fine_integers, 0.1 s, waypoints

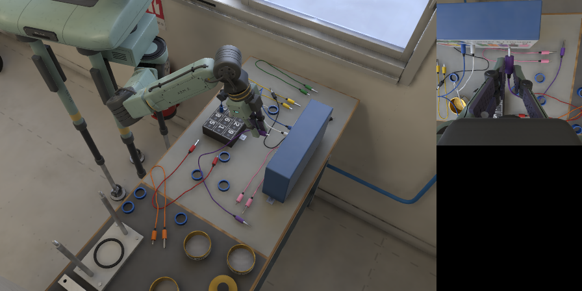R 697 -262 1132, 35 1 -93, -24 -97 -10, 12. Base. Camera 808 -895 1963, -20 54 -82, 95 31 -3
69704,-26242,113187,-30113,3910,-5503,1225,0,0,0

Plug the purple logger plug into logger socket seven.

71825,-23127,100499,-31224,4031,-1047,0,-15,-4,-2
